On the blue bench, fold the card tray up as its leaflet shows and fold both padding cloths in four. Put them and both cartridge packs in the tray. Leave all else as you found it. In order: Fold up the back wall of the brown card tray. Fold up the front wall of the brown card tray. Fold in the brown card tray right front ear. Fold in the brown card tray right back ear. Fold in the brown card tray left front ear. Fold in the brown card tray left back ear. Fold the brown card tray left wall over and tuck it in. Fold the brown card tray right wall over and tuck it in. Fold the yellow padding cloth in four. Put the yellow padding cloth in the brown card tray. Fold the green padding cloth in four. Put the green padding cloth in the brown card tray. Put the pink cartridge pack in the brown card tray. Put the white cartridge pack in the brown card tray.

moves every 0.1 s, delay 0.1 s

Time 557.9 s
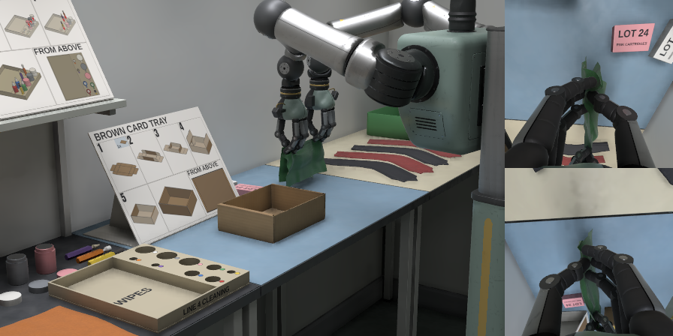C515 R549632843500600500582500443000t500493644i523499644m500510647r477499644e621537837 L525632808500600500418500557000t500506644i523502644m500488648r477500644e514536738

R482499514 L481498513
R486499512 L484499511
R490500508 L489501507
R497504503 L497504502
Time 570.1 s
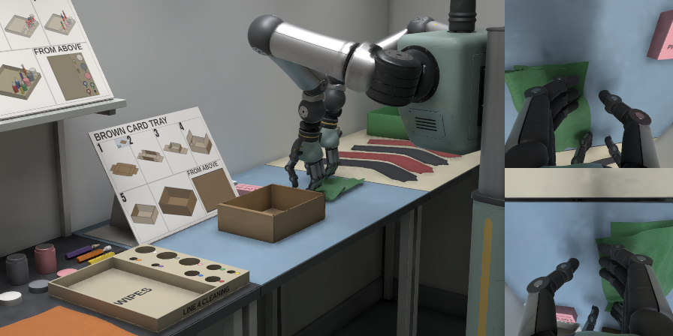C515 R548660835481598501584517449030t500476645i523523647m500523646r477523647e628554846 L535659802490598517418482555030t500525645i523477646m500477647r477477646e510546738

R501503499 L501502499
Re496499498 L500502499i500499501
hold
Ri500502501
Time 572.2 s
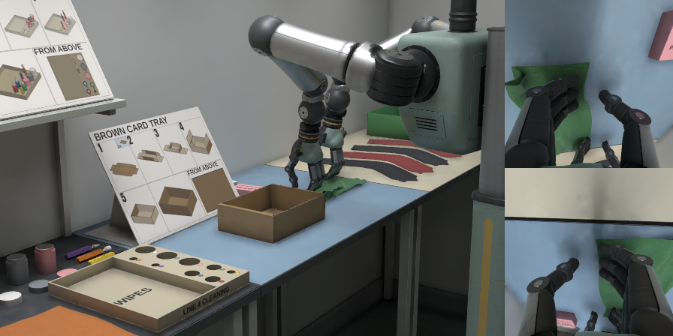C515 R552661840481598501584517448030t500476645i523523647m500523646r477523647e631554847 L535660802490598517418483555029t500525645i523478646m500477646r477477646e510546738

Li500494502
L501501499
R501498500 L501499499i500493502
R501495499 L501496499e501497500
R501492499 L501493499i500494501e501494499
R501490499i500499500 L503492498500500499500t500499500i500497500
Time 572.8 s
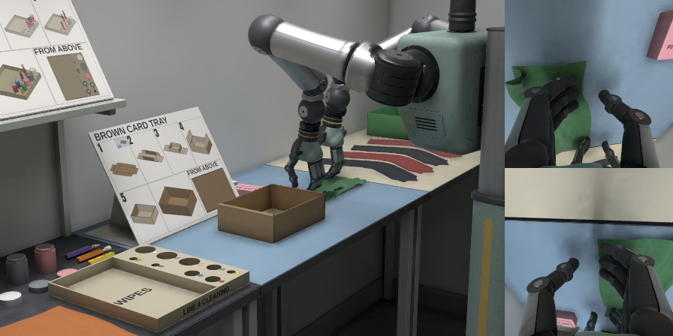C515 R552660840481598501584517449030t500476645i523526647m500523646r477523647e632554847 L535659802490598517418483555029t500525645i523473648m500477646r477477646e510545738

R502489500i500497499 L506494496498500498500i500503499
R503490500 L509498495495500497500i500505499m500501500r500501500
R505490501500500499500 L510501495494500496500t500497499i500504499
R508490502500501498500 L511501495494500496500t500499500i500503499
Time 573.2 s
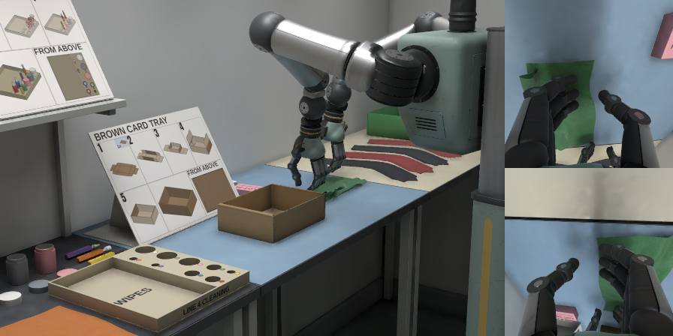C515 R553655841481598501584517449030t500476645i523524647m500523646r477523647e634551848 L538657801494599512418488556028t500524645i523475647m500478646r477477646e511544738

R510489503500501498500i500499500 L512501494494500496500i500503499
R511488504500501498500 L511500494493500496500m500501500r500501500
R511488504500501498500 L510501494493500496500t500498500i500501500
R511487504500500498500 L510502495494501496500t500494499i500502500m500503500r500502500
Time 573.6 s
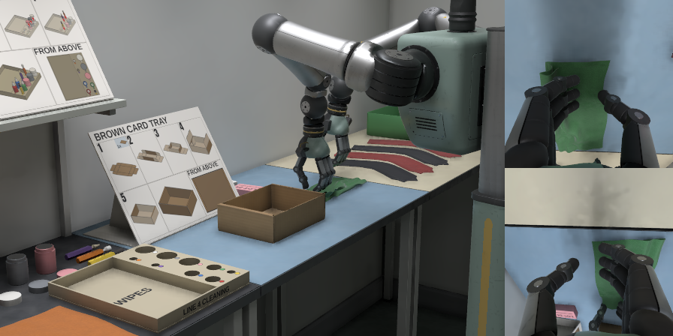C515 R557651843484599501584515447030t500476645i523523647m500523646r477523647e636548848 L543658798500600502418499557027t500523645i523478646m500479646r477478646e513545741

R512488504500500498500 L506503496t500499500i500501500m500501500r500501500
R511488504499501498500 L503503497499500499500t500501500m500499500
R511487503499501497500 L502504498m500499500
R511487504500501497500 L501504499
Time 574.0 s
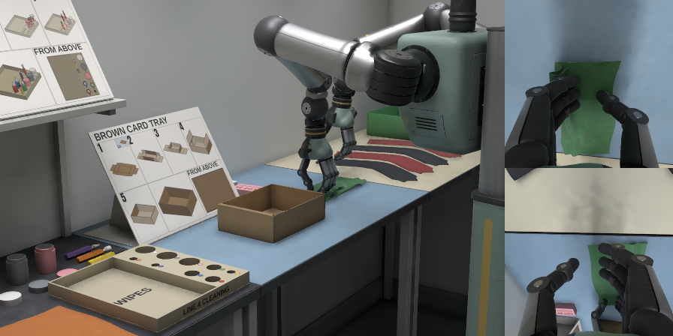C515 R562646845487599501584512446030t500476645i523523647m500523646r477523647e640545848 L545660797503600498418504557024t500521645i523479646m500479646r477479646e514547743

R511488504500501498500 L500504499
R512488504500501498500 L500503499t500502500i500499500m500498500r500498500
R512488503500500498500 L501502498t500503500i500498500m500497500r500497500
R511488503500500498500 L502501497m500498500r500498500
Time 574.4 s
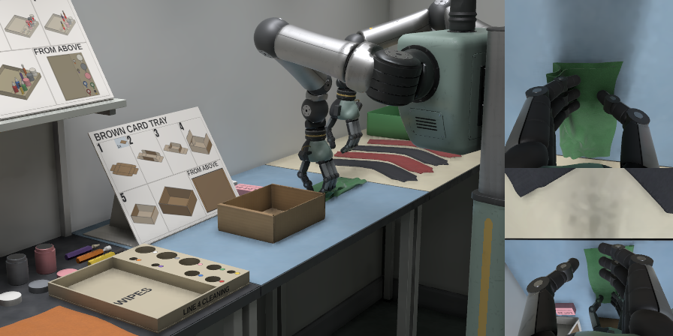C515 R567640847490599501583509445030t500476645i523523647m500523646r477523647e644542849 L545661797503600498418504557026t500522644i523478646m500478646r477479646e514548743

R511488504500501497500e503491498 L503501497t500507500i500496500m500496500r500496500
R511488504e503490497 L503501497i500498500m500498500r500498500
R510487504500501498500 L503501497t500509500i500495500m500496500r500495500
R511488504499501497500 L503501497t500507501i500498500m500498500r500498500
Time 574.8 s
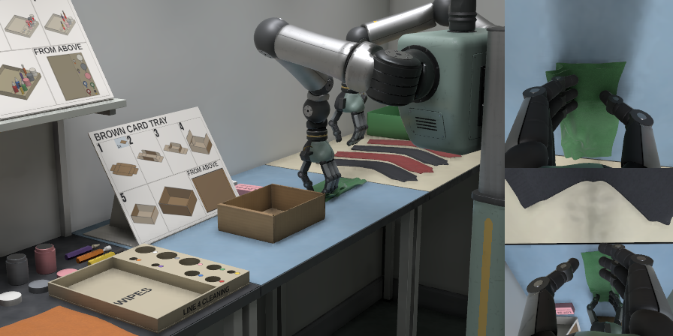C515 R572635849493600501583506445030t500476645i523523647m500523646r477523647e647538848 L546661796503600498418504557034t500527644i523475646m500475647r477475646e514548743

R511488504 L503501497500500500500t500509501i500495500m500495500r500495500
R511488504500500498500 L502501497i500497500m500497500r500497500
R511488503500500498500 L502501497t500510501i500494500m500494500r500494500
R511489503500501498500 L502501497500500500500t500511501i500495500m500495500r500494500
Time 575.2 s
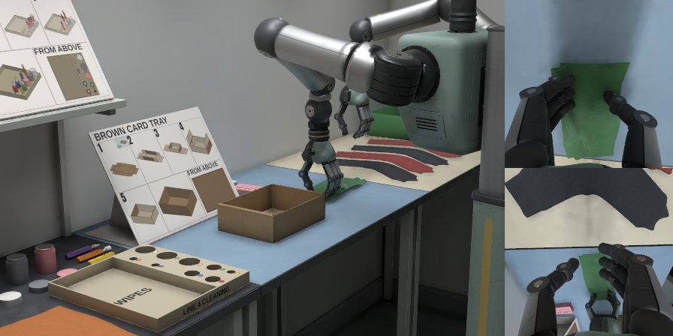C515 R577630851496600500583503444030t500476645i523523647m500523646r477523647e650535848 L547661796503600498418503557044t500532644i523471646m500471647r477471646e514548743

R506493501500501498500 Lt500510501
R502497500 Lt500509501
Li500498500r500497500
Lt500506501m500499500r500496501
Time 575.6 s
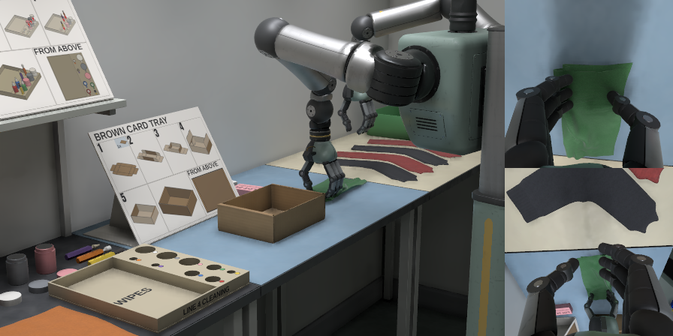C515 R579628852498600500582501443030t500476645i523523647m500523646r477523647e651533847 L548661795503600498418503557053t500538645i523467646m500467647r477468646e514548743

Lt500504500i500498500
Lt500502500i500500501m500501500r500499501
L500502498t500495500i500503500m500503500r500503500
Lt500491499i500505499m500505499r500505499
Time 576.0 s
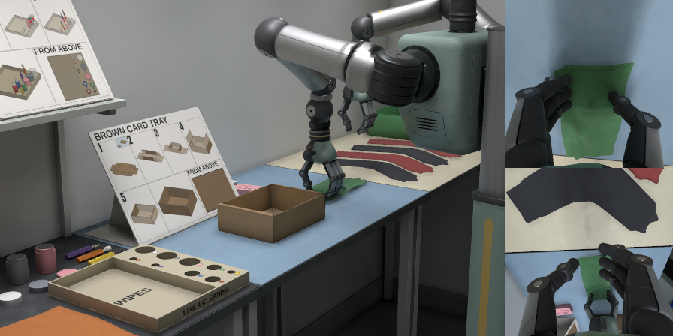C515 R579628852498600500582501443030t500476645i523523647m500523646r477523647e651533847 L548661795502600498418503557054t500539645i523466647m500467647r477466647e514548743

R503495500 L501501497t500493499i500503499m500503499r500503499
R508490502500500499500 L502501497t500497500i500499500m500499500r500499500
R507491502 L503501496t500505501i500492501m500492501r500493501
R503496500 L504501496t500501501i500497501m500497501r500497501
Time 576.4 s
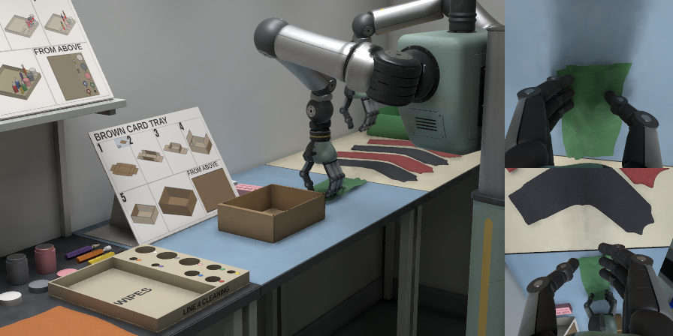C515 R581626853499600500582501443030t500476645i523523647m500523646r477523647e653532847 L548661795502600498418503557047t500534644i523469646m500469646r477469646e514548743

L503501496500500500500t500504500i500495500m500495500r500496500
L503501497t500502500m500499500r500499500
L503501497t500506500i500493500m500496500r500495500
L503501496t500503500i500496500m500499500r500497500
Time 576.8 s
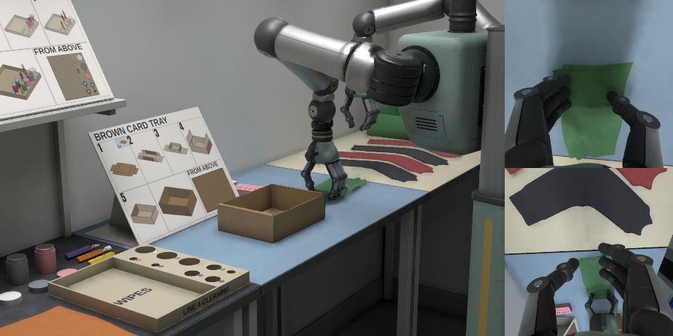C515 R582625854499600500582500443030t500476645i523523647m500523646r477523647e653532847 L549661794502600498418503557056t500538645i523464646m500464647r477465647e514548743

L503501496t500506500i500493500m500496500r500493500
L503501496t500504500i500496500m500498500r500495499e502499502
L503501496500500500500t500507500i500495500m500495500r500491499
L503501497i500500501m500497500r500498500
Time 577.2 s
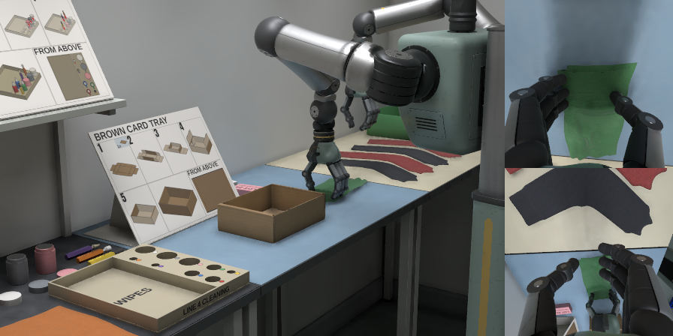C515 R582625854499600500582500443030t500476645i523523647m500523646r477523647e653532847 L550661793502600498418503557063t500543645i523458646m500462647r477459646e514547743

L503501497t500507500i500498500m500495500r500497500
L502501497i500499500m500497500r500500501
L502501497t500508500i500496500m500494500r500496500
L503501497t500505500i500498500m500497500r500499500
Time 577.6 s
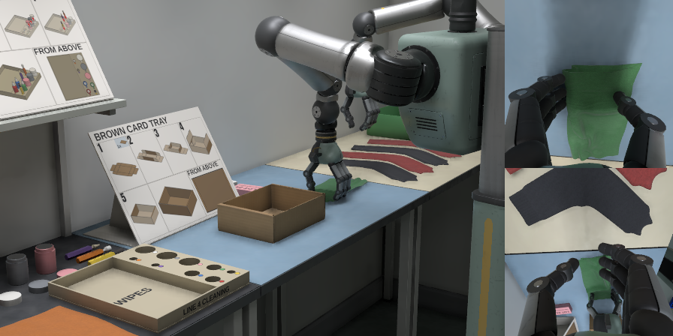C515 R582625854499600500582500443030t500476645i523523647m500523646r477523647e653532847 L551661793502600499418502557073t500548645i523456647m500457647r477456647e514547744

L503500497500500500500t500507500i500496500m500495500r500496500
L502500497t500504500i500498500m500498500r500498500
L502500497t500506500i500495500m500495500r500495500
L503500497t500502501i500498500m500499500r500498500
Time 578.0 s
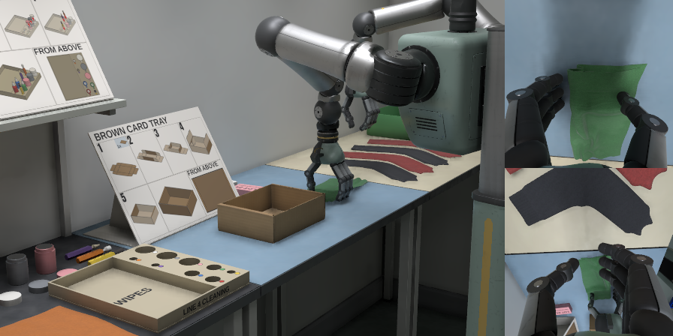C515 R582625854499600500582500443030t500476645i523523647m500523646r477523647e653532847 L553661792501600499418502557083t500554645i523453647m500453647r477453647e514547744

L503500497t500504500i500496500m500496500r500496500
L502500497t500501500i500499500m500499500r500499500
L502500497t500503500i500496500m500496500r500496500
L503500497500500500500t500505500i500493500m500493500r500493500
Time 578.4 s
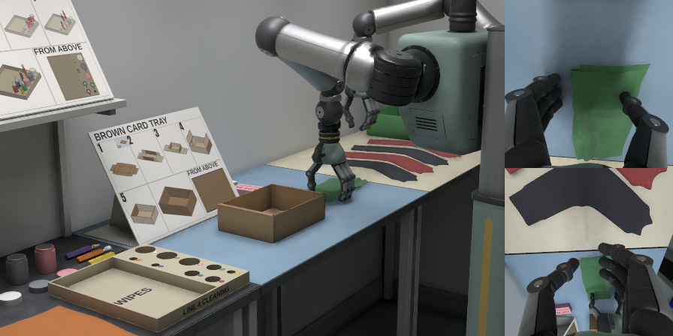C515 R582625854499600500582500443030t500476645i523523647m500523646r477523647e653532847 L553661791501600499418502557090t500558645i523450647m500450647r477450647e515547744

Lt500509499i500490500m500490500r500490500
L501500498t500512499i500489500m500489500r500489500
Lt500513498i500491500m500491500r500491500
hold
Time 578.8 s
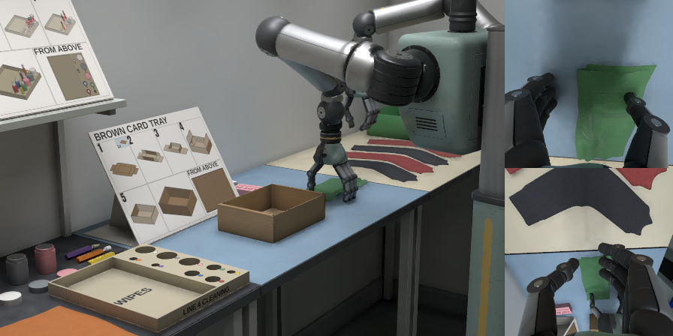C515 R582625854499600500582500443030t500476645i523523647m500523646r477523647e653532847 L554661791501600499418502557111t500567644i523439647m500439647r477439647e515547744

Lt500505499
Lt500501500
Lt500499501
L500494499t500498501
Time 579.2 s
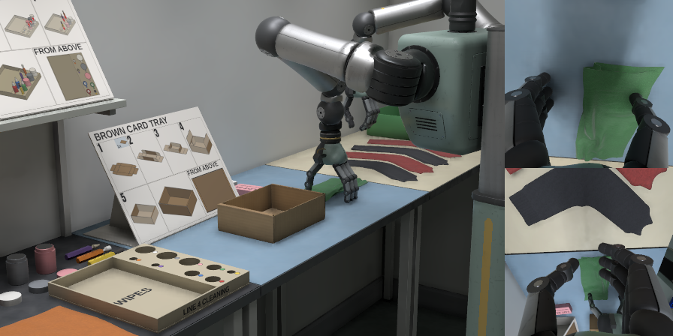C515 R582625854499600500582500443030t500476645i523523647m500523646r477523647e653532847 L554662791501600499418502557120t500573643i523435647m500435647r477435647e515547744

L500487499t500497502
L500484499501501500500t500496502
L501486500501502500500t500496501
L501490502500507500500t500495501i500499500m500499500
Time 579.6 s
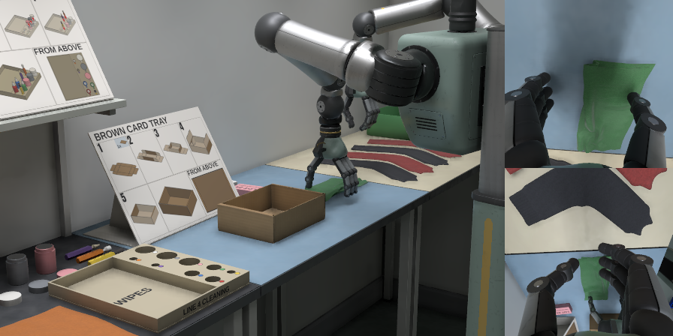C515 R582625854499600500582500443030t500476645i523523647m500523646r477523647e653532847 L554657791501600499418501558117t500570645i523435647m500435647r477435647e514545742

L500493505500514500500t500493501i500502500m500502500r500503500
L500496507500517500500t500499500i500499500m500500499r500500499
L501497507500518500500t500498500i500503500m500503500r500503500
L501498507500518500500t500497500i500504500m500504500r500505500e508494506
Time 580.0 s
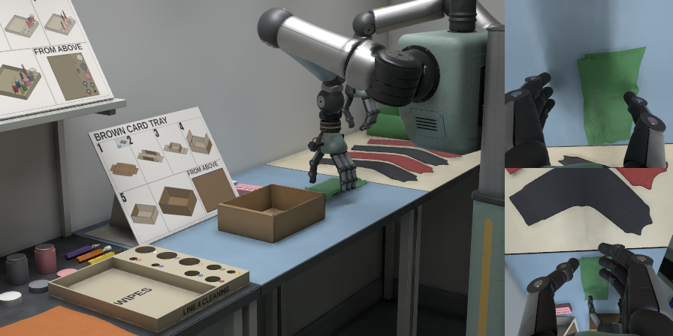C515 R582625854499600500582500443030t500476645i523523647m500523646r477523647e653532847 L554654794501600499432501573112t500566646i523435647m500436647r477437647e516542743

L500498507500518500500t500497499m500505500e508494506
L500498507500518500500t500497499i500503499m500505500r500505500e507496506
L501498507501518499500t500497500i500503500m500505500r500504500e507496505
L501498506501517500500t500497500i500504500m500505500r500505500e507496505
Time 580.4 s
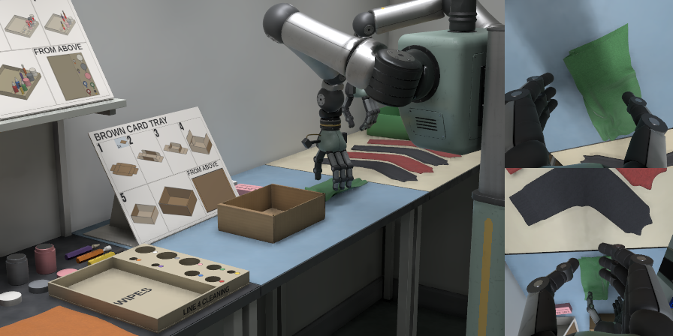C515 R582625854499600500582500443030t500476645i523523647m500523646r477523647e653532847 L555653797501600499455501589103t500562645i523440647m500441647r477442647e519539746

L500497507500517500500t500496500i500505500m500505500r500504500
L501497507500517500500m500505500r500504500
L501498507501518500500t500496500i500504500m500504500r500504500
L500498506501518500500t500497500i500505500m500504500r500504500
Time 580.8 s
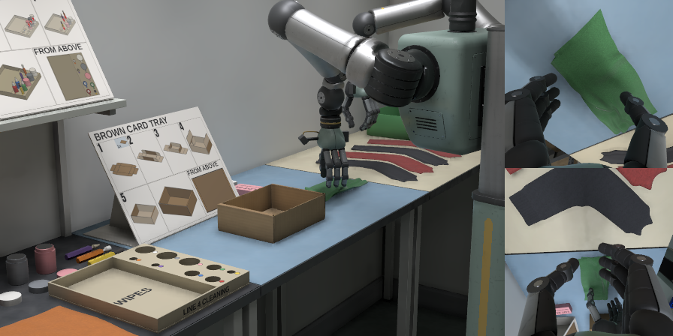C515 R582625854499600500582500443030t500476645i523523647m500523646r477523647e653532847 L555653801500600499481501598093t500558645i523445647m500447647r477447647e523537748

L500498506500518500500t500496500i500505500m500504500r500504500
L501498507500517500500t500496500i500505500m500504500r500504500
L500498507500517500500t500495500i500505500m500504500r500504500
L500498506500518500500t500496500i500505500m500504500r500504500
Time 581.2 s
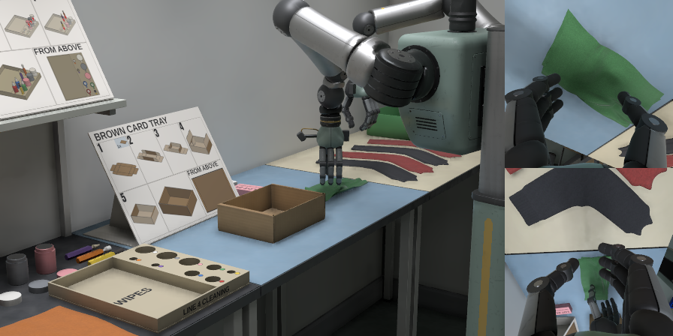C515 R582625854499600500582500443030t500476645i523523647m500523646r477523647e653532847 L555652804500600499508501600085t500555645i523450647m500452647r477451647e526536750

L501498507501518499500t500495500i500505500m500504500r500504500
L501498507501517499500t500496500i500505500m500504500r500504500
R500499498 L500497506500517500500t500495500i500505500m500504500r500504500e511495506
L500497506500518500500t500496500i500504500m500504500r500504500
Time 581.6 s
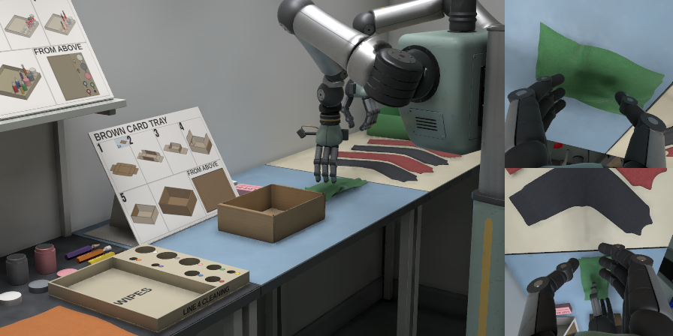C515 R582625854499600500582500443030t500476645i523523647m500523646r477523647e653532847 L555652808500600500535500594077t500550645i523456647m500456647r477456647e529534752

L501498507501518500500t500495500i500504500m500504500r500504500
L501498507501517500500t500496500i500504500m500504500r500505500
L500498507500517500500t500496500e501507504
L500498504500512500500t500496500m500502500r500502500
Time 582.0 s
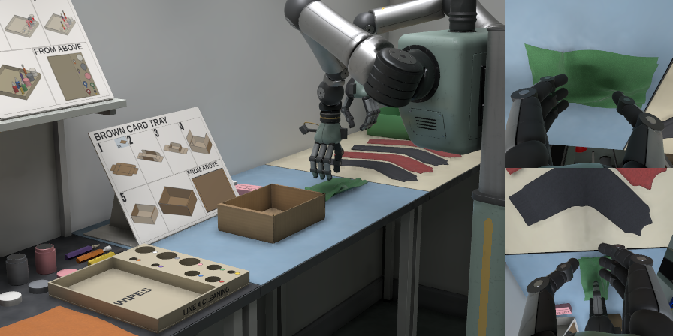C515 R582625854499600500582500443030t500476645i523523647m500523646r477523647e653532847 L555651811500600500559500581068t500546645i523461647m500460647r477461647e533532754

Lt500496500
Lt500499500r500501500
Lt500492499i500505499m500505499r500505499
Lt500499500i500501500m500501500r500501500
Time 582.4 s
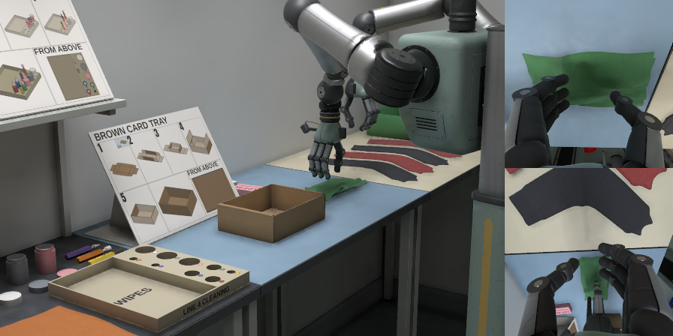C515 R582625853499600500582500443030t500476645i523523647m500523646r477523647e653532847 L555651812500600500564500577063t500543645i523462647m500462647r477462647e533534754

Lt500499500
L500501499t500500501i500498500r500498500
L501506499500498500500t500499500m500499500r500498500
L502511499500496500500t500499500i500499500
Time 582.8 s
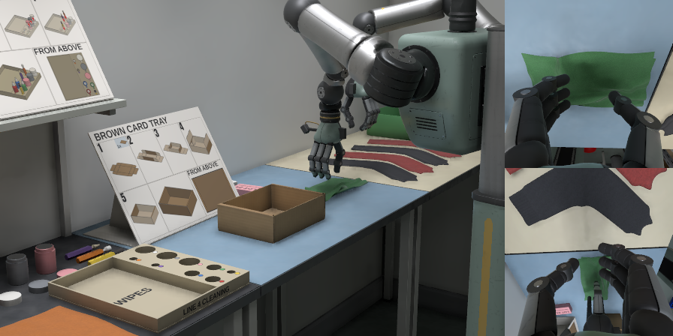C515 R582625854499600500582500443030t500476645i523523647m500523646r477523647e653532847 L555651812500600500564500577060t500540645i523463646m500463647r477463646e533534754

L502512499500495500500
L502511499500495501500
L501510500500496501500
L501510500500496500500
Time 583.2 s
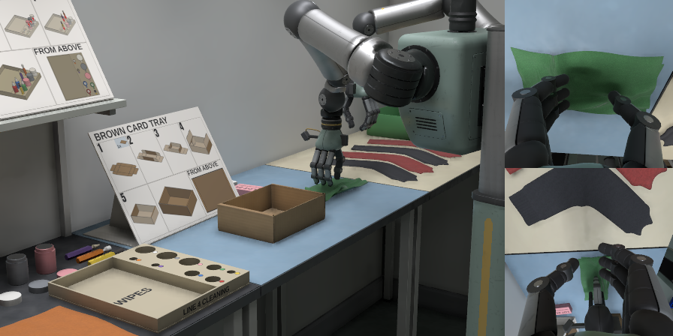C515 R582625854499600500582500443030t500476645i523523647m500523646r477523647e653532847 L556657813499600499558501581060t500540645i523462646m500462646r477462646e533538756

L501509499
L500506499500499500500e497512502
L500505499e496513502
L500504498e497511502
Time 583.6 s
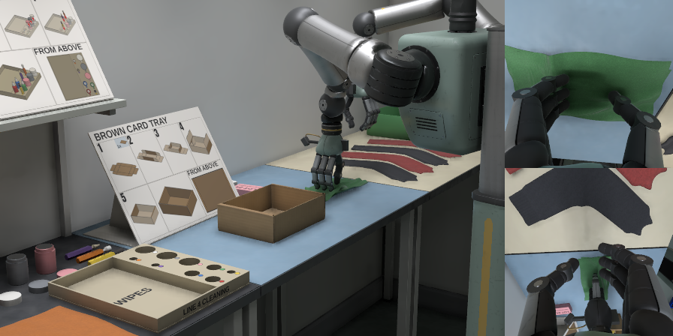C515 R582625854499600500582500443030t500476645i523523647m500523646r477523647e653532847 L556661813499600499556501583060t500540645i523462646m500462646r477462646e532542758

L500504498
L500504498
L500504498
hold
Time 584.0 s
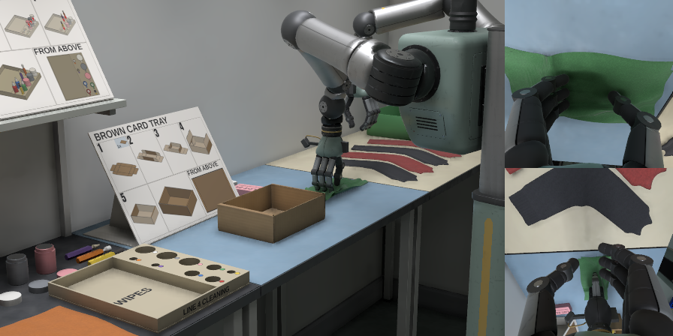C515 R582625853499600500582500443030t500476645i523523647m500523646r477523647e653532847 L557661813500600500556500583059t500539645i523462646m500462646r477462646e531544758

Lt500501500
hold
Lt500499500
L500504499t500495500i500503500m500503500r500503500
L501503499t500488499i500506500m500506500r500506500
L501503499t500480496i500511499m500510499r500510499
L501504500499500501500t500474493i500514498m500514498r500514498
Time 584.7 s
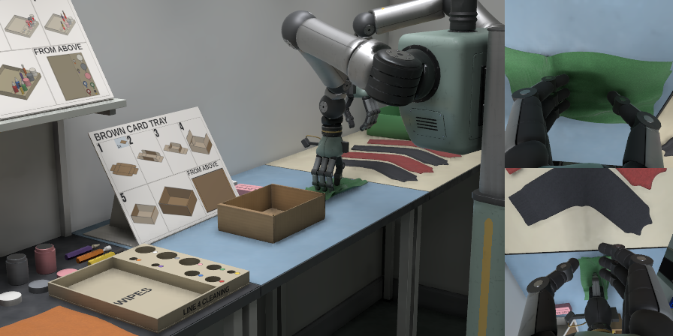C515 R582625853499600500582500443030t500476645i523523647m500523646r477523647e653532847 L557661813500600500556500583055t500536644i523463646m500464646r477464646e531545758

L501503500t500481495i500512498m500512498r500512498
L502502500499500500500t500490498i500508499m500508499r500508499
L502502500t500503502i500500501m500500501r500500501
L502501500t500512505i500496502m500496502r500496502
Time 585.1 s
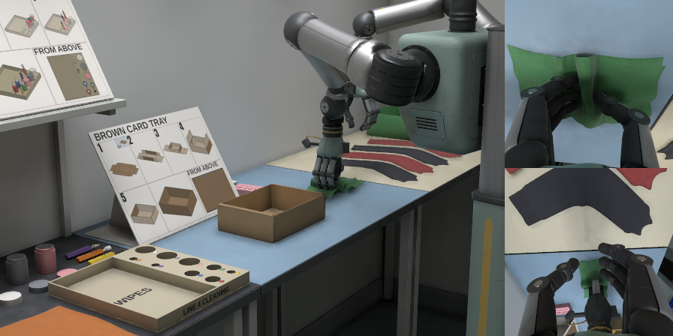C515 R582625853499600500582500443030t500476645i523523647m500523646r477523647e653532847 L557662814499600498556502583019t500514639i523476644m500477644r477477644e533545759

L501501500t500517505i500493502m500493502r500493502
L501502500t500512504i500496502m500496502r500496502
L501503500500500500500t500512503i500496501m500496501r500496501
L501503500i500499501m500499501r500499501
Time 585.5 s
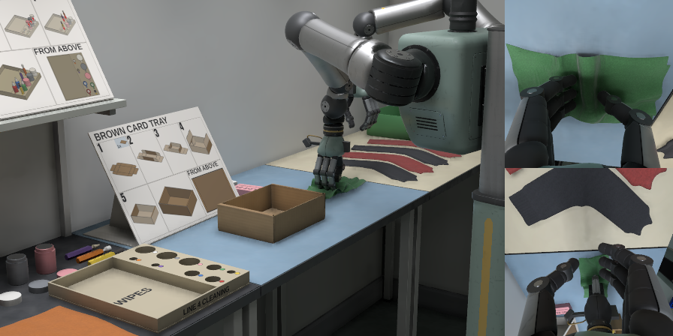C515 R582625853499600500582500443030t500476645i523523647m500523646r477523647e653532847 L558662815499600498556502583033t500523643i523472646m500473646r477472646e534545760

Lt500510503i500500501r500500501
L501504500t500504502i500502500m500502500r500503500
L502504500499500500500t500498500
L502504500t500490498i500506498m500507498r500507498
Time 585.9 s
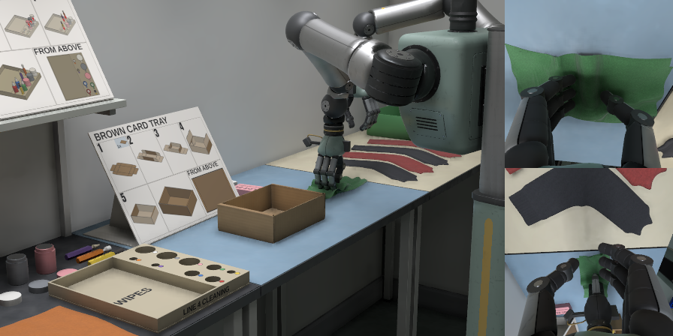C515 R582625853499600500582500443030t500476645i523523647m500523646r477523647e653532847 L558661815499600498556502583037t500527644i523472647m500472647r477472647e534545760

L502504500t500482494i500511497m500511497r500510497
L501504499499500501500t500482494i500511497m500511497r500510497e501509503
Lt500489497i500507499m500507499r500507499
Lt500498501i500503501
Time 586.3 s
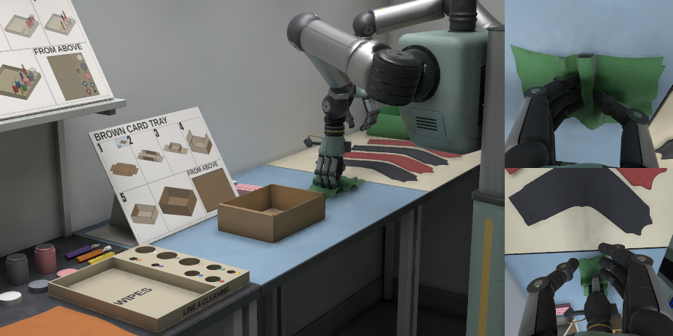C515 R582625854499600500582500443030t500476645i523523647m500523646r477523647e653532847 L558662816498600497555503583013t500512640i523481644m500481644r477481644e535547761

Lt500504504i500500502m500500502r500500502
L501501499t500505504
Lt500505503
hold
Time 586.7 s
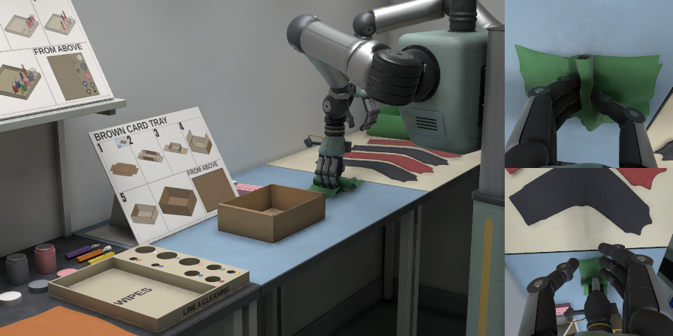C515 R582625853499600500582500443030t500476645i523523647m500523646r477523647e653532847 L558662816498600497555504583010t500511642i523483645m500484645r477483645e535547761

Lt500504502i500499501
Lt500506502i500498501m500498501r500498501
Lt500510503i500496501m500496501r500496501
Lt500511503i500495501m500495501r500495501
Lt500512503i500495501m500495501r500495501
Lt500512503i500495501m500495501r500496501
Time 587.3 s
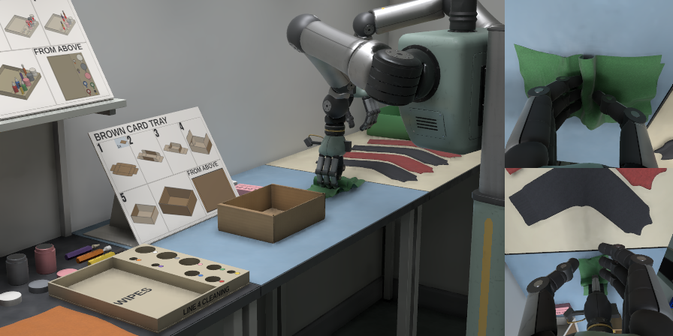C515 R582625853499600500582500443030t500476645i523523647m500523646r477523647e653532847 L559662816498600497555503583016t500515643i523481646m500481646r477481646e535547761

Lt500512503m500496501r500497501
Lt500512503i500497501r500497501
Lt500505502i500501500m500501500r500501500
Lt500500501
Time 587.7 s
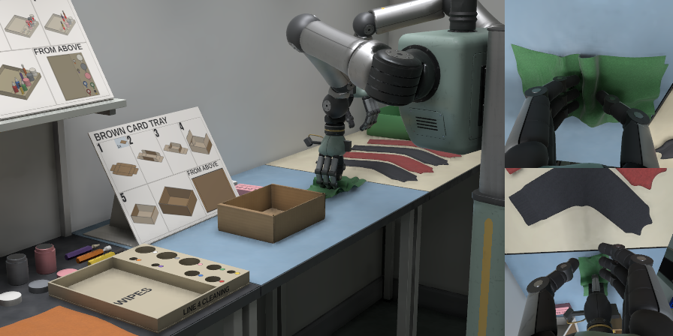C515 R582625853499600500582500443030t500476645i523523647m500523646r477523647e653532847 L558661816498600498555503583026t500521643i523477647m500477647r477477647e534547760

Lt500495499i500504499m500504499r500504499
Lt500493499i500505499m500505499r500505499
L500503498r500505499
Lt500495499i500503499m500504499r500504499
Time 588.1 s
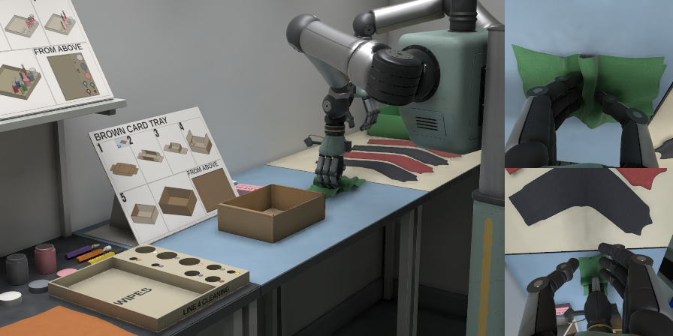C515 R582625854499600500582500443030t500476645i523523647m500523646r477523647e653532847 L559662816498600498555503583017t500516643i523481646m500481646r477481646e534547761

Lt500496499i500503499m500503499r500504499
Li500503500m500503500
L501501499t500498500
Lt500498500i500502500m500502500r500502500
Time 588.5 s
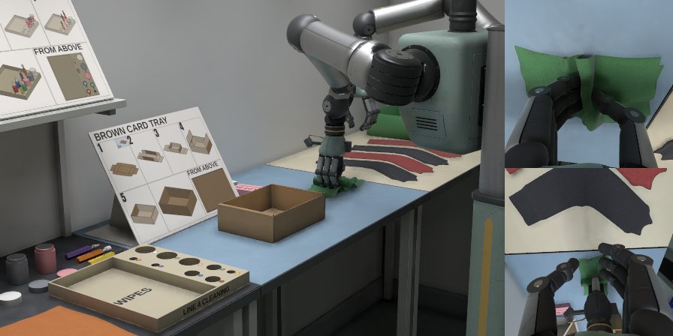C515 R582625853499600500582500443030t500476645i523523647m500523646r477523647e653532847 L559662816498600497555504583010t500512642i523484645m500484645r477485645e535547761

Lt500498500i500502500m500502500r500502500
Lt500498500i500502500m500502500r500502500
Lt500498500r500502500
Lt500498500i500502500m500502500
Lt500498500m500503500r500502500
L501500499t500498500
Lt500497500i500502500r500502500
L500500499m500503499r500502500
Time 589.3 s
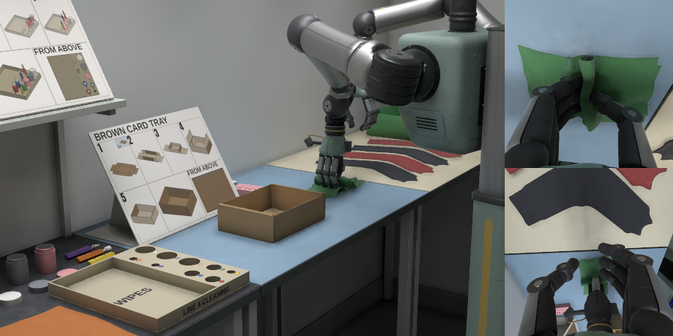C515 R582625854499600500582500443030t500476645i523523647m500523646r477523647e653532847 L559662816498600497555504583005t500509642i523488645m500486646r477488645e535547761

Lt500497499i500502500m500504499r500502500
Li500502500r500502500
L500499498t500497499m500504500r500502500
hold
Li500502500r500502500
Lt500497499m500504499
hold
Lt500496499r500502499
Li500501500
L501497499m500504499
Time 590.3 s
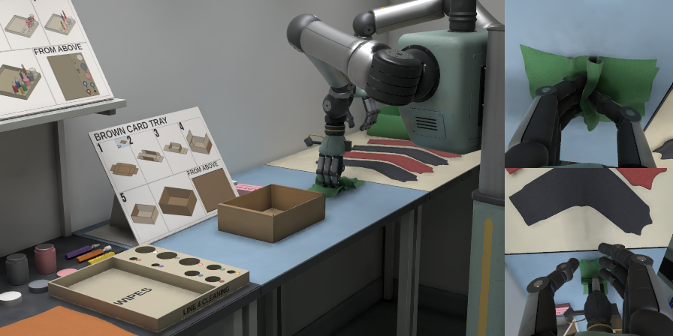C515 R582625854499600500582500443030t500476645i523523647m500523646r477523647e653532847 L559661816498600497555504583001t500507642i523491645m500488646r477491645e535547761

L500493499i500502500
L500490499501500499500m500505499r500502500
L500489498t500496499
L500490498
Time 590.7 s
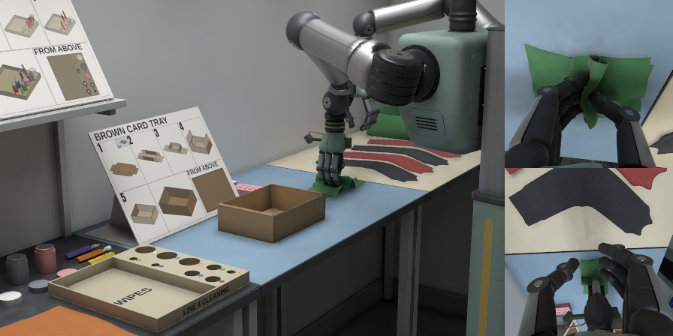C515 R582625854499600500582500443030t500476645i523523647m500523646r477523647e653532847 L559659816499600498555503583001t500507643i523492645m500488646r477492645e534545760

L500490499t500495498i500501499m500505498
L500490499501500500500m500506498r500502500
L500490499i500501500
L499490498i500501500
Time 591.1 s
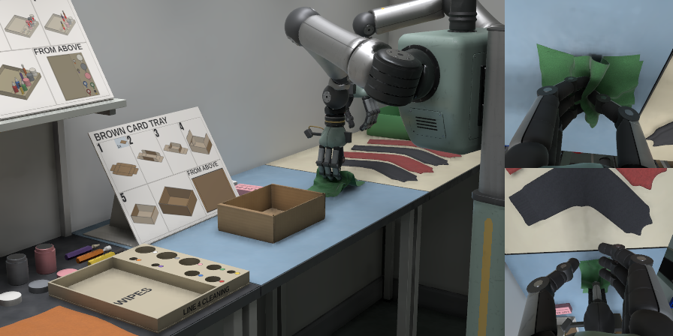C515 R582625854499600500582500443030t500476645i523523647m500523646r477523647e653532847 L559654816499600499556502583001t500507643i523493645m500488647r477494645e533542759

L500489498501500499500t500495498
L500489499
L500490499
L500490499
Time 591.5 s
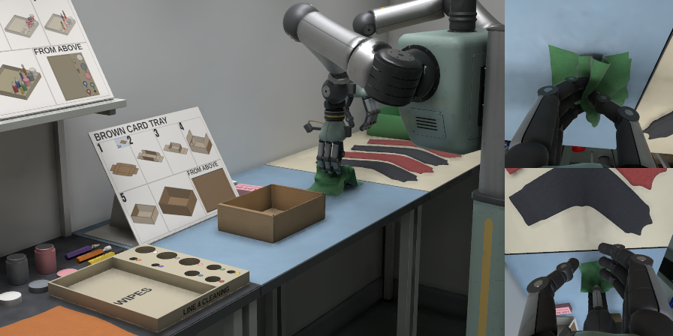C515 R582625853499600500582500443030t500476645i523523647m500523646r477523647e653532847 L559650816500600500556500583001t500507643i523493645m500488647r477494645e532540757

L500490498i500501500
L500493498
hold
Lt500494498m500507498
